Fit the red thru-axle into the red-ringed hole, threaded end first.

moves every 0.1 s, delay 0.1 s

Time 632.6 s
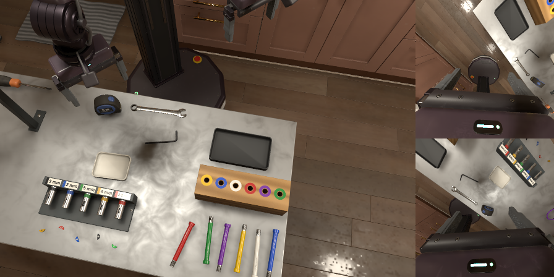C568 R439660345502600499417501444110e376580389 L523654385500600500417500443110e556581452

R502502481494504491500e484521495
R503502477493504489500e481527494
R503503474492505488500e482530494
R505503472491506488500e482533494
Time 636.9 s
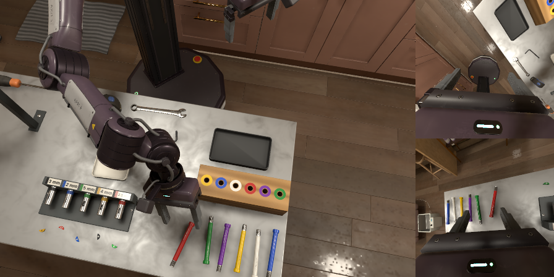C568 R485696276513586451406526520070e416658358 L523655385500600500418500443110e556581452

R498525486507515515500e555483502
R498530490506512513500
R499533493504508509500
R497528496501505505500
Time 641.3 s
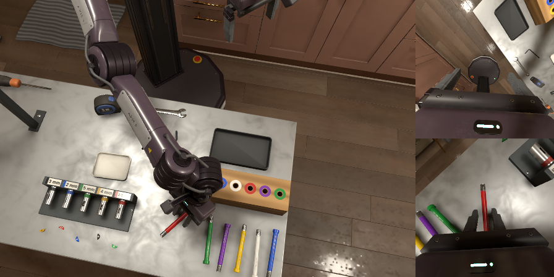C568 R481722284469591472433500574030e443657362 L523655385500600500418500443110e556581452

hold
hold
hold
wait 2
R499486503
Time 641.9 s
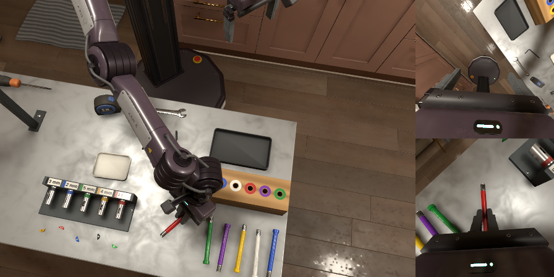C568 R481722284469591472433500574011e443657362 L523655385500600500418500443110e556581452

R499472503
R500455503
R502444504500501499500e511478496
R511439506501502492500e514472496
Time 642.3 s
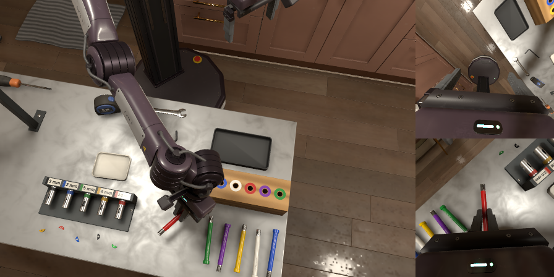C568 R481708284469591471433501574011e443655361 L523655385500600500418500443110e556581452

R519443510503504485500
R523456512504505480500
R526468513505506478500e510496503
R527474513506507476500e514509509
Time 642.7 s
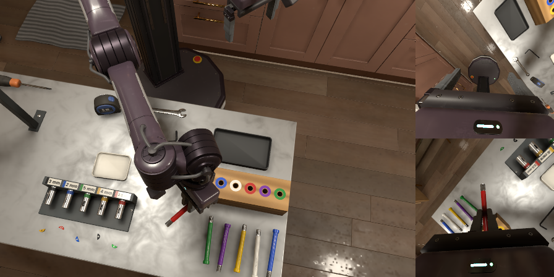C568 R490687287491597476439513578011e448645360 L523654385500600500418500443110e556581452

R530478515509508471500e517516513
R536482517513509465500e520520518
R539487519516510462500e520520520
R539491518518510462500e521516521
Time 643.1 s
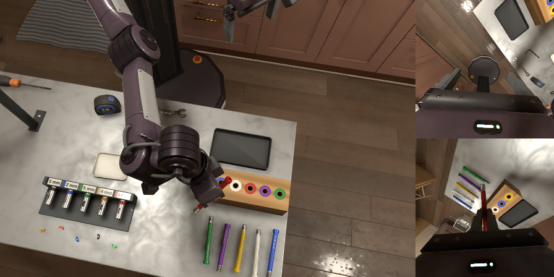C568 R505679292535593491459523588011e457651366 L523654385500600500418500443110e556581452

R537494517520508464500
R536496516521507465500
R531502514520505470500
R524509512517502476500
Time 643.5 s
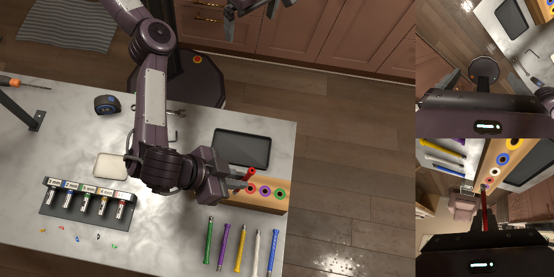C568 R521678299578562509480510597011e465654374 L523655385500600500417500443110e556581452

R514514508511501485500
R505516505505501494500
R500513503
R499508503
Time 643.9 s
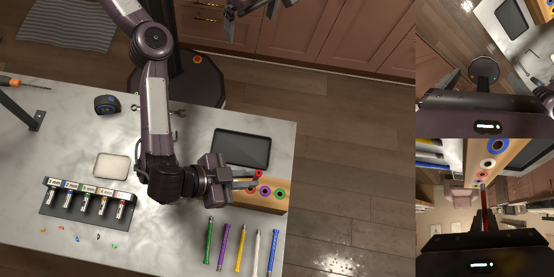C568 R527685301588545516483499598011e464657374 L523655385500600500418500443110e556581452

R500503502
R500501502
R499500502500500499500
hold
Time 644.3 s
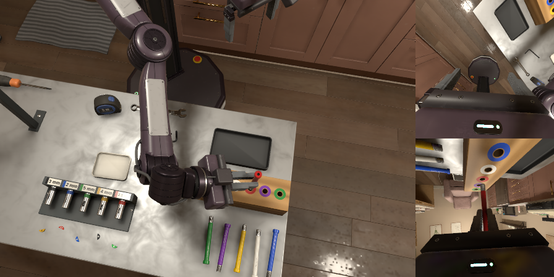C568 R527687301588545516483500598011e463658374 L523655385500600500418500443110e556581452

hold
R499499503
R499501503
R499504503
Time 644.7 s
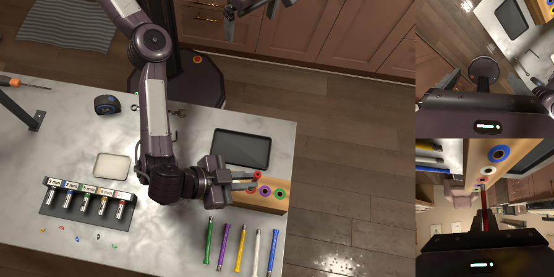C568 R526687301588544516483500598011e463658374 L523655385500600500418500443110e556581452

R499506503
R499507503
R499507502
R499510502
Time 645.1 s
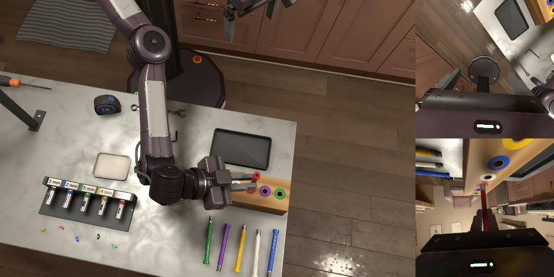C568 R526690301588544516483500598011e462660375 L523655385500600500418500443110e556581452

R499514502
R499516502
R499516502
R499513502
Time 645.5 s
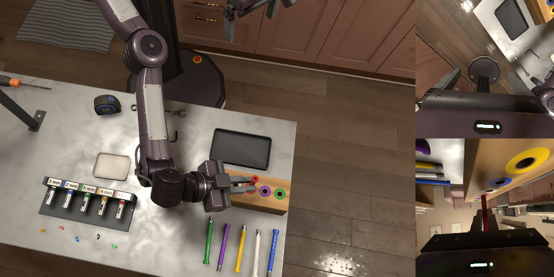C568 R526697301588544516482500598011e460663374 L523655385500600500418500443110e556581452

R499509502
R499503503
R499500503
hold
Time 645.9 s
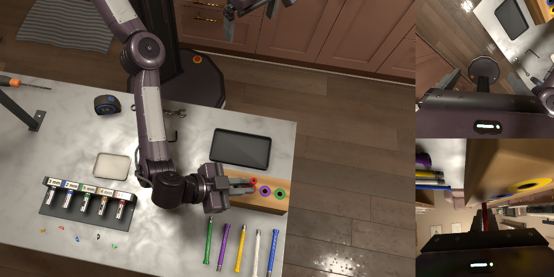C568 R526701301589544515483500599011e458665374 L523654385500600500418500443110e556581452

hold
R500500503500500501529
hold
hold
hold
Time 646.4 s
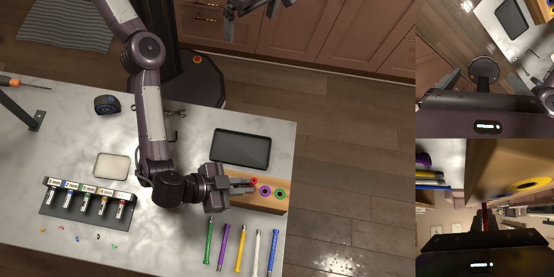C568 R526701301588544515483500599011e458665374 L523655385500600500418500443110e556581452

hold
hold
R498497502e492499494
R489493500e493498493
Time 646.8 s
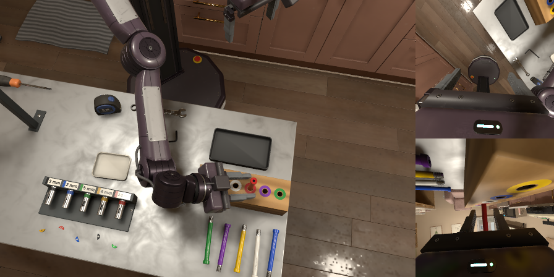C568 R526701301588544515483500599040e458665374 L523655385500600500418500443110e556581452

R479487498e496495494
R471476497500499499500e500488492
R468469496e502482490
R474470497500500500500e503481491
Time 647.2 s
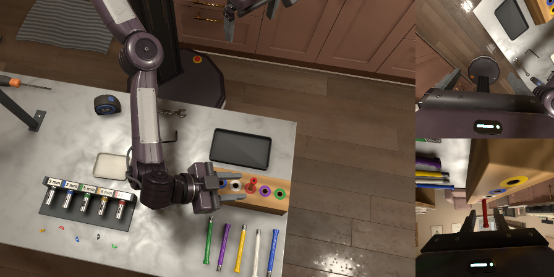C568 R518696300588544515483500598040e458662372 L523655385500600500418500443110e556581452

R483474499e505483495
R492484502
hold
hold
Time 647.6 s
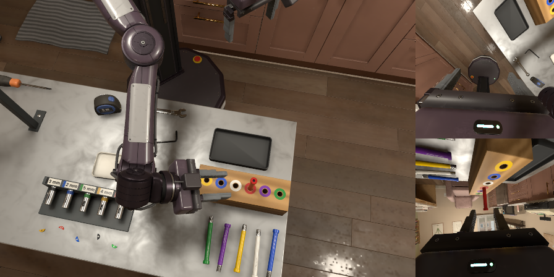C568 R510686298588544515483500599040e461655370 L523654385500600500418500443110e556581452

R499498502
hold
hold
hold
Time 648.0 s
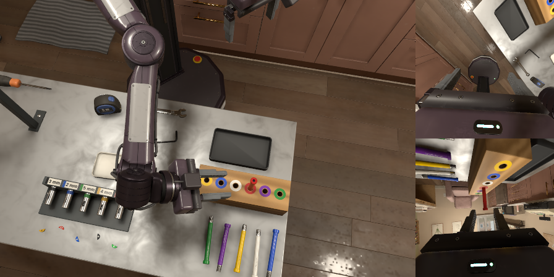C568 R510686298588544515483500598040e461654370 L523655385500600500418500443110e556581452

hold
hold
hold
hold
